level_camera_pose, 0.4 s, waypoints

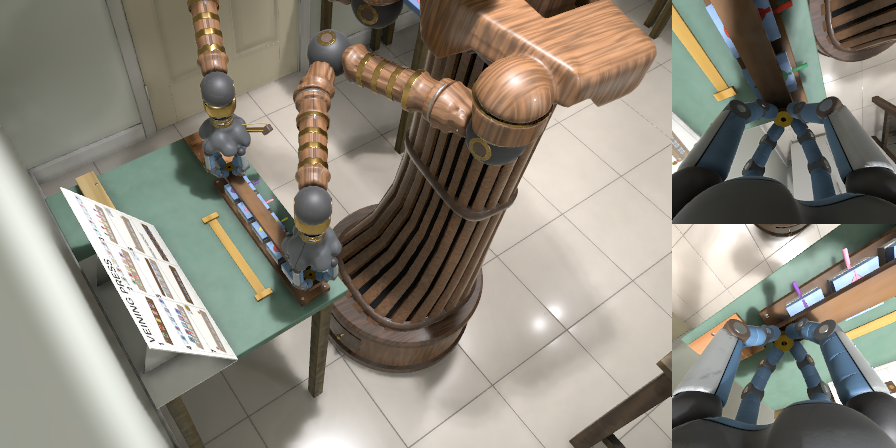R -217 1300 1054, 1 100 0, -66 1 -75, 21, tips 0 -21 178, 20 -4 178, 5 20 178, -20 5 177. L 10 1299 729, 0 100 0, 52 0 85, 20, tips 0 19 178, 20 -6 178, -8 -20 178, -19 8 178. Camera 1383, 5 83 56, 100 -6 0
R446825513501600500434501425021t500500500i500500500m500500500r500500500 L503825432500600500552500585020t500500500i500500500m500500500r500500500

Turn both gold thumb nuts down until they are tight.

R446825513501600500421501439005t500512494i481513489m488481489r518485489 L502825432500600500591500542005t499486492i480515488m516521487r520482488
